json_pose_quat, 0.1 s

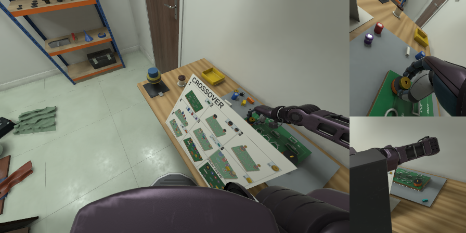R 423 -395 66, -1 0 -100, 96 28 0, 30, tips 13 18 104, 20 60 105, 6 61 106, -8 34 53, -18 33 47. Base. Camera 119 -3 571, 54 0 -84, 0 -100 0
{"arm": {"position": [0.423, -0.395, 0.066], "rotation": [0.003, -0.598, -0.801, 0.001], "gripper": 0.030, "thumb": [0.013, 0.018, 0.104], "index": [0.020, 0.060, 0.105], "middle": [0.006, 0.061, 0.106], "ring": [-0.008, 0.034, 0.053], "little": [-0.018, 0.033, 0.047]}, "base": [0.000, 0.000, 0.000]}

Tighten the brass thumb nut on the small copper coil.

{"arm": {"rotation": [0.003, -0.473, -0.881, 0.001], "gripper": 0.031, "ring": [-0.008, 0.034, 0.055], "little": [-0.017, 0.033, 0.048]}}
